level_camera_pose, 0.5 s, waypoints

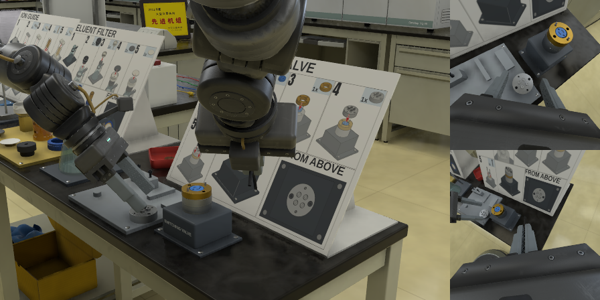R 37 245 675, 11 71 70, 99 0 -15, 3. L -139 371 870, 65 76 -3, -5 0 -100, 66. Base. Camera 423, 0 32 95, 100 0 0
R509561419511571570599500485003 L465593468565576497495500400066 B500500500

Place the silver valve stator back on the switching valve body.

R509561419511571570599500485000 L465599468565576496493500400059
